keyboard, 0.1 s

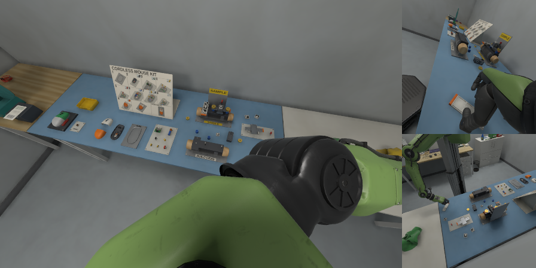R 421 754 191, -14 99 -5, -73 -7 68, 30, tips 16 16 107, 16 78 108, 6 44 74, -10 40 66. Base. Camera 803, 0 88 48, 100 0 0

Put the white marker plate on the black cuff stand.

> f8 w1 i1 e1 l1 x1
